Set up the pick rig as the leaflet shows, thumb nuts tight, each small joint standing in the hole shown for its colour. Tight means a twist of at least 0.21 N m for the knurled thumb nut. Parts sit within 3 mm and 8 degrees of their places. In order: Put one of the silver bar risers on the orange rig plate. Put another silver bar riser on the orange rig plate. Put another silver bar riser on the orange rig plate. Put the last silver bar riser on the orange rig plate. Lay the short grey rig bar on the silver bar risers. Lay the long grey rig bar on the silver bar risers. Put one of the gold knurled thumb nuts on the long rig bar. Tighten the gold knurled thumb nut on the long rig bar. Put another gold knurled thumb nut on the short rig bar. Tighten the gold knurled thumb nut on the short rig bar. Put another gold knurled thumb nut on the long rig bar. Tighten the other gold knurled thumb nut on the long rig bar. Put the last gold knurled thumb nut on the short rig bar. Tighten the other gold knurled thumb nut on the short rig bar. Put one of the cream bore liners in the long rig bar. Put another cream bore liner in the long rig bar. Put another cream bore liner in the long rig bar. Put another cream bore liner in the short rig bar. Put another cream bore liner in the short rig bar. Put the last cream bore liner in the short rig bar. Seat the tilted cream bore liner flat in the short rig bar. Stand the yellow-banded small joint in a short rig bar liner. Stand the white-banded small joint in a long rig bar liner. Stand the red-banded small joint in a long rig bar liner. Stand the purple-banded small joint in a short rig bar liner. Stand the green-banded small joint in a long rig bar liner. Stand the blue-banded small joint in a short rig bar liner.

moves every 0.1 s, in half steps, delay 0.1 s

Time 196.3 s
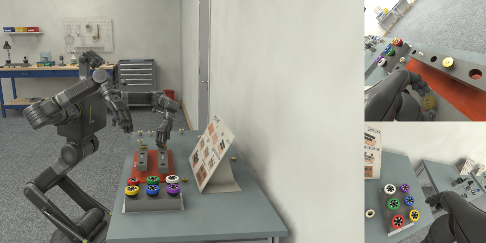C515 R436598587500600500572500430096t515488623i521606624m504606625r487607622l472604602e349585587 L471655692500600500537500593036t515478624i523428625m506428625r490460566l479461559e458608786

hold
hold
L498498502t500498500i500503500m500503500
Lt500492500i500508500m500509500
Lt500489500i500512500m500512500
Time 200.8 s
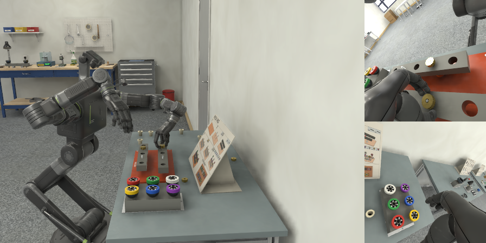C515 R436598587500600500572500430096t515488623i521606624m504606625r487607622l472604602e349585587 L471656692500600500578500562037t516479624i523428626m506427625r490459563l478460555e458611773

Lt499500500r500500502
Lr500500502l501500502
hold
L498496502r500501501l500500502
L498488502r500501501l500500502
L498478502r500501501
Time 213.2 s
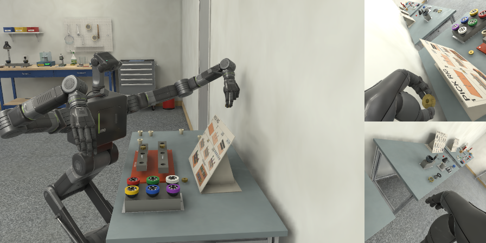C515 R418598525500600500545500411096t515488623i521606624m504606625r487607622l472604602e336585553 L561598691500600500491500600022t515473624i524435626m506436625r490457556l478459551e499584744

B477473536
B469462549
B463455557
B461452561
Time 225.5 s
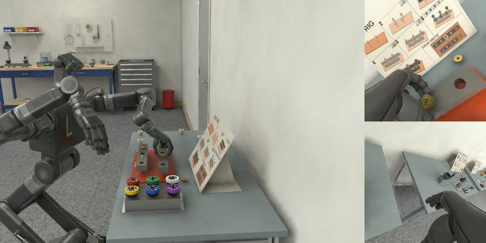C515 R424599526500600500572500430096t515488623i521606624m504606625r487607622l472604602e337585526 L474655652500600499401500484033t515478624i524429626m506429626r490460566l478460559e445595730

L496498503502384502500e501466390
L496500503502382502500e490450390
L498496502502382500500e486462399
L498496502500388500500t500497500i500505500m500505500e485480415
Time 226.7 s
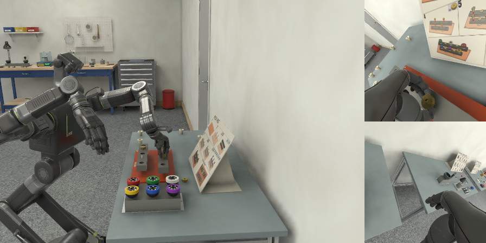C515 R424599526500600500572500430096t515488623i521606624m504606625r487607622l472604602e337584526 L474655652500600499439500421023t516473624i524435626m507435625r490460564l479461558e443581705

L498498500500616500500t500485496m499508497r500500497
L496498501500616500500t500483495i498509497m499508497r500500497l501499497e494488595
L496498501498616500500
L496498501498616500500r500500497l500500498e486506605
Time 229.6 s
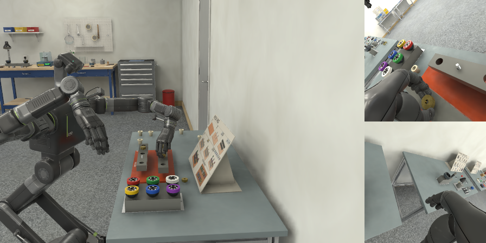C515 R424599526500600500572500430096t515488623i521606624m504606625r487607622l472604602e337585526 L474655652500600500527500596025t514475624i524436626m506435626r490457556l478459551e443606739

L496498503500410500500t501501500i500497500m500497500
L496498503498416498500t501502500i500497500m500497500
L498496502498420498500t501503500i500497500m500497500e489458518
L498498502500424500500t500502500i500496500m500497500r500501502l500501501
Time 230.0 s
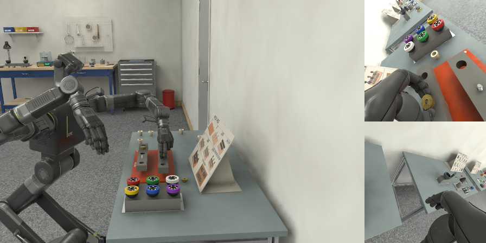C515 R424598526500600500572500430096t515488623i521606624m504606625r487607622l472604602e337585526 L474655652500600500475500597029t515476624i524432626m506432626r490457556l478459551e440600747

L498498500500424502500t500501500r500503503l500502505e499460494
L498500500500424502500t500499500r500502506
L498496500500418500500i499500500r500501504
L498498502500410498500r500500503e515486454
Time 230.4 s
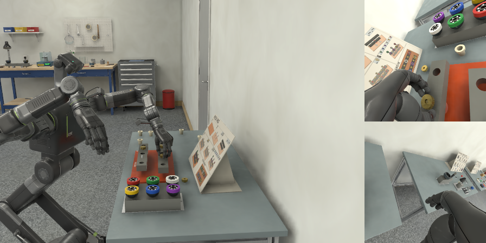C515 R424599526500600500572500430096t515488623i521606624m504606625r487607622l472604602e337585526 L473655652499600501423499564033t515477624i524429626m506429626r490460561l478461556e440592744

L500496502500400498500r500500502l501500502
L500498502500392500500r500500502e523488412
L500498500500386500500r500500502
L500498502502382500500r500500502l500500502
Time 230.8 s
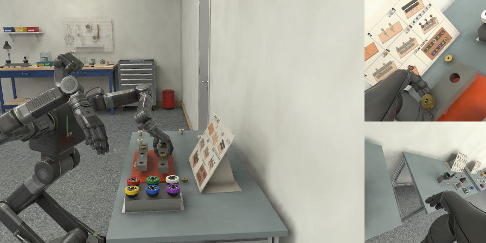C515 R424599526500600500572500430096t515488623i521606624m504606625r487607622l472604602e337585526 L473655652499600499400499505033t515477624i523429626m506429626r490460563l479461557e443590734

L498498502502382500500r500500502e513510391
L496500503502382502500r500500502l500500502e503494393
L496500503500382502500e493474395
L496498503500382502500e489480404
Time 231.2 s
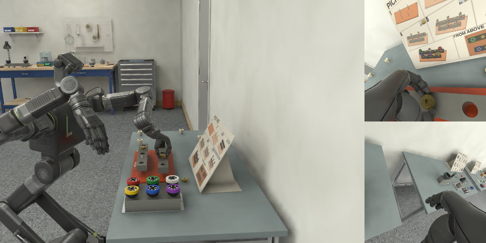C515 R424599526500600500572500430096t515488623i521606624m504606625r487607622l472604602e337585526 L474655652500600499437500422033t515477624i523429626m506429626r490460566l479461560e445589708

L496496501502390502500t500497500i500505500m500505500e486488417
L496498501502412502500t500496500i500506500m500506500e487492433
L498498502500444500500t500496500i500506499e490490459
L498498502498484500500t500496500i500501499m500504499
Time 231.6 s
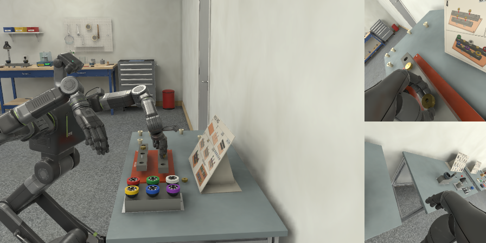C515 R424599526500600500572500430096t515488623i521606624m504606625r487607622l472604602e337585526 L473655652500600500492500400026t515474624i524433626m506433626r490460566l479461560e443587697

L498496502498522500500i500503499
L498496502500568500500t501491498i499507499m500506498r500499498l500500498e499472525
L498498502500600500500t501485496i499510498m500508497r500500497l501500497
L498498502500614500500t501484495m500508497
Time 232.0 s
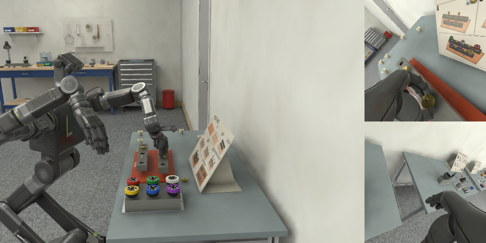C515 R424598526500600500572500430096t515488623i521606624m504606625r487607622l472604602e337585526 L474655652500600500466500406023t516473624i524435626m506435626r490460565l478461559e443583698

L498498502500616500500t501483495i499511497m500509496r500500497l501499497
L498498502500616500500r500500497
L498496502498616500500t500484495m500509497r500500497l500500498
L498496500498616500500i498510497r500500497l500500498e490494604
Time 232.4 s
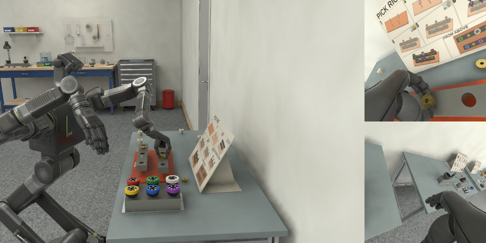C515 R424599526500600500572500430096t515488623i521606624m504606625r487607622l472604602e337585526 L474655652499600500404500471021t516472624i525436625m506436625r490460561l479460555e443578719

L498496500498616500500
L498496500500612500500r500499497l500499498e484512593
L496498501500606500500e483514579
L496498501498592500500
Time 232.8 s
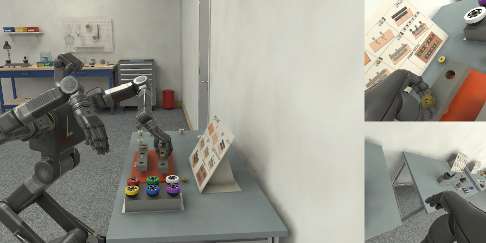C515 R424599526500600500572500430096t515488623i521606624m504606625r487607622l472604602e337585526 L474655652499600501409499540022t515472624i524436625m506436625r490459558l479460553e441579734

L496496501498578500500t501483495r499499498l500499498e488506541
L496498503498570500500
L498496500498566500500
L498496500498566502500r500498499e506554519
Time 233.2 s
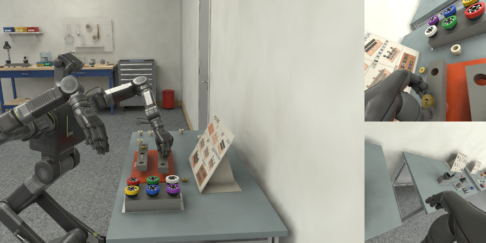C515 R424599526500600500572500430096t515488623i521606624m504606625r487607622l472604602e337585526 L474655652500600501449500586022t515472624i524436625m506436626r490458556l478458551e438582744

L498496500500566500500e511578514
L498496500500570500500e513592504
L498496500500580500500e517596482
L498496502500588500500
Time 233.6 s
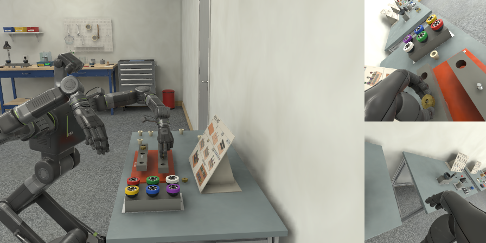C515 R424598526500600500572500430096t515488623i521606624m504606625r487607622l472604602e337585526 L474655652500600501497499600022t515473624i524436625m506436626r490457555l478458551e441600745

L498496500498584500500
L498496500498568500500t502484496i498508498m500508497
Lt500493498i499504499m500503499
L496498501500500498500t499500500i500499500m500499500
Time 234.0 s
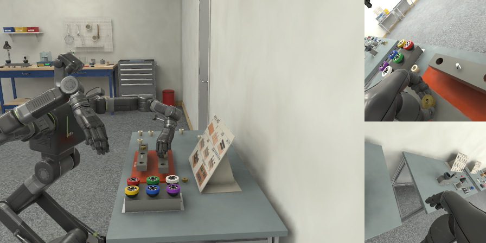C515 R424599526500600500572500430096t515488623i521606624m504606625r487607622l472604602e337585526 L474655652499600500542501591022t516473624i524436625m506436625r490457555l478458551e444606736

L496498503502460498500t499501500m500498500
L498498502502426500500i500498500m500497500
L501498504500412500500t501501500i500497500m500497500e480462553
L500498502498416500500t501503500i500496500m500496500
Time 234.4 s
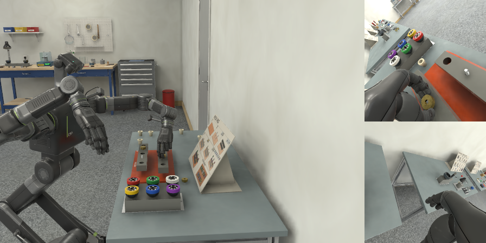C515 R424598526500600500572500430096t515488623i521606624m504606625r487607622l472604602e337585526 L473655652500600501508499600027t515475625i524434625m506433626r490457555l478458551e442604742

L498498502498422500500i500495500m500496500r500502504l500501504
L498498500500424500500t500501500l500501503
L498498500500424500500r500502507l501502506e498480500
L498498500500426500500r500500504l500501503e503496493
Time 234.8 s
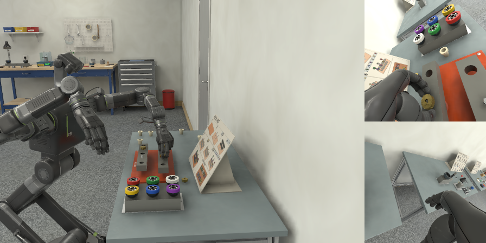C515 R424599526500600500572500430096t515488623i521606624m504606625r487607622l472604602e337585526 L474655652500600501454499589033t515478625i524429625m506429626r490459559l478459554e439596747

L498498502500422500500r500500502l500500503
L500496502500412498500r500500502l500500502
L500496502500402498500
L498498500500394500500m501500500r500500502e525496422
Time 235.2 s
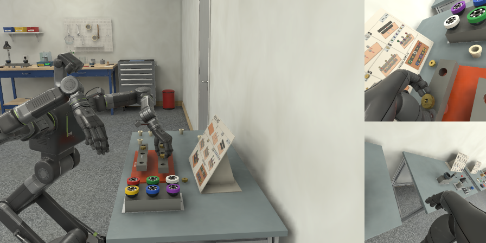C515 R424599526500600500572500430096t515488623i521606624m504606625r487607622l472604602e337585526 L473655652500600500412500548033t515477624i524429625m506429626r490459563l478460558e441595744

L498498500500388500500r500500502l501500501
L500498502502386500500e522500394
L498498502502384500500e515500391
L496500503502382502500r500501501l500501501e506480387
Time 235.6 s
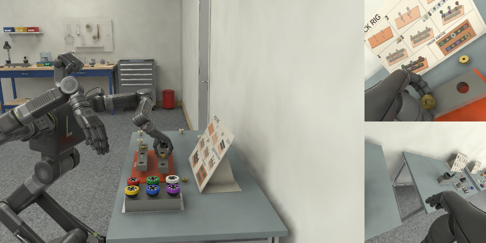C515 R424599526500600500572500430096t515488623i521606624m504606625r487607622l472604602e337585526 L474655652500600499407500462033t515477625i524429625m507429626r490459565l479460559e446595721

L496500503502382502500e494452389
L498496502502384502500e488456398
L498496502500384500500t500498500i500502500m500503500e484470411
L496498503500402500500t500495500i500505500m500506500e486486429
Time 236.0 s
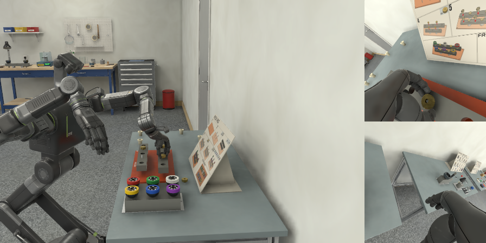C515 R424599526500600500572500430096t515488623i521606624m504606625r487607622l472604602e337585526 L473655652500600500456500410033t515477625i524429625m507429626r490460566l479461560e445589705

L498496502500428500500t500495500i500505500e488488447
L498498502500460502500t499495500i500506500m500505500
L498498502t500498500i500501500m500502499
L498498502500498500500t501492498i499504499m499505498r500500498l500499498
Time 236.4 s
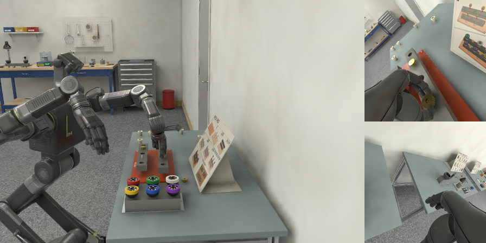C515 R424599526500600500572500430096t515488623i521606624m504606625r487607622l472604602e337585526 L473655652500600500500500400025t515474625i524434626m507434626r490460566l479461560e443586695

Lt502485496i499506498m499508497r500500497l501500497
Lt502483494i499508497m499509496r500500497l501499497
L498498502500510500500t502484496i499508498m500509497r500500497l501499497
L498498502500522500500t501488497i499507499m500507498r500500497
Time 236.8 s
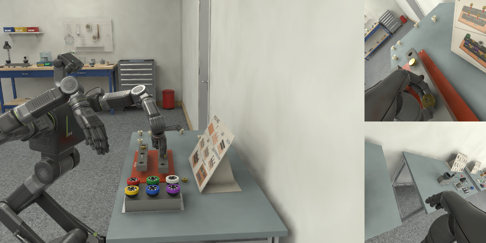C515 R424599526500600500572500430096t515488623i521606624m504606625r487607622l472604602e337585526 L473655652500600500498500400022t516472624i524434625m506435625r490460563l479460556e443586695

L498496502498554500500r500500497l500500498e500476520
L500496502498590500500r500500497l500500498
L500498502500610500500t500487497i498507498l500500498e499460555
L500498502500614500500t501485496i498508497m500508497r500499497l500499498
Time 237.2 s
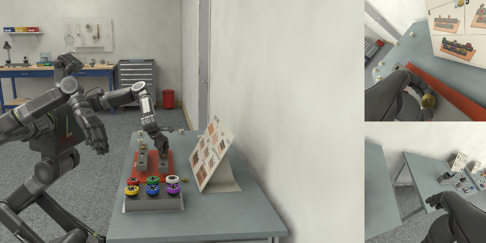C515 R424598526500600500572500430096t515488623i521606624m504606625r487607622l472604602e337585526 L473655652500600500445500416022t515472624i524435626m506435626r490460559l479460554e443580703

L498498502500614500500t501484495l500499498
L498498502498614500500t502483495e496482591
L498496500498614500500t502482495i499508498m500509497r500499499l500499499
L498496500498616500500l500499499e488498602
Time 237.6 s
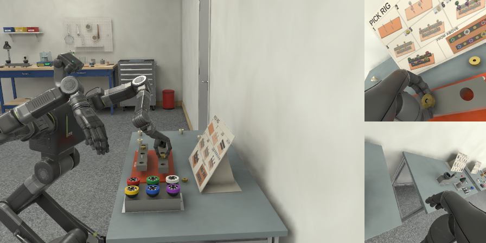C515 R424599526500600500572500430096t515488623i521606624m504606625r487607622l472604602e337585526 L474655652499600500401499483022t515472624i523435625m506435626r490459557l478459552e442576721

L498496500498614500500r499499499
L498498500498612500500e483510587
L498498500498598500500e481496561
L496498501498582500500t501483495r500498499
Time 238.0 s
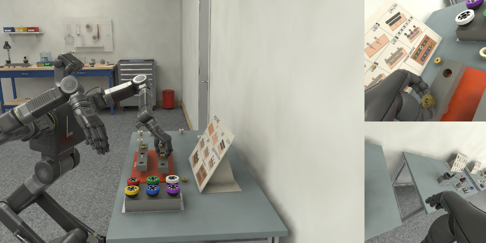C515 R424598526500600500572500430096t515488623i521606624m504606625r487607622l472604602e337585526 L474655652499600501414499550022t515472624i524435625m506435626r490458556l478458551e440577736

L496498501500568500500
L498498500500564500500
L498496500498564500500e505546526
L498496500498564498500e511576524
